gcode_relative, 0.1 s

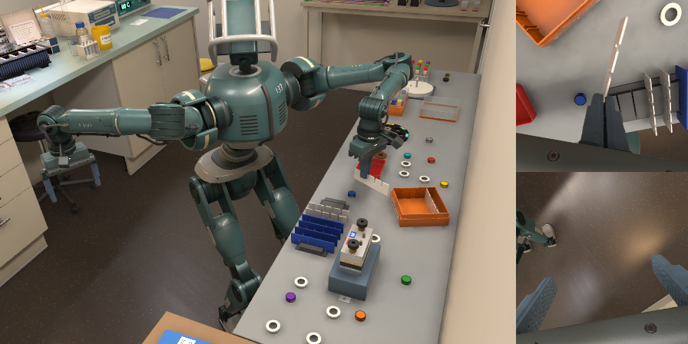R 57 -590 192, 0 0 -100, 0 -100 0, 110. L 435 134 132, -1 -1 -100, 7 -100 1, 1. Base. Camera 1226 -757 915, -70 46 -55, 57 82 -5

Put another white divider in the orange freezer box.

T2 G91 G1 X10.0 Y14.1 Z-0.3 A-0.1 B0.1 C-3.9 S0.0
